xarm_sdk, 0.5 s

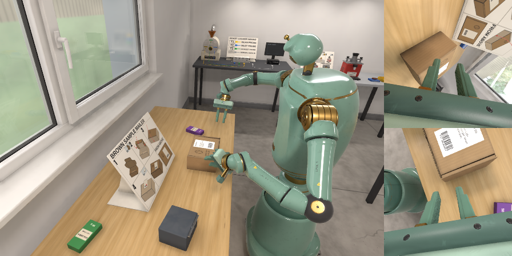R 445 -177 172, 8 47 -88, 99 -16 1, 29. L 470 193 138, 64 -58 -50, 60 -1 80, 29. Base. Camera 420 1069 785, 14 -87 -48, -99 -17 3
right.set_servo_cartesian([445.1, -176.7, 171.7, 179.6, -28.3, 81.0])
right.set_gripper_position(227)
left.set_servo_cartesian([470.0, 193.2, 138.0, 122.0, 20.1, 59.9])
left.set_gripper_position(225)
base.move(0.0, 0.0, 0.0)

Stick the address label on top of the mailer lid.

finish()
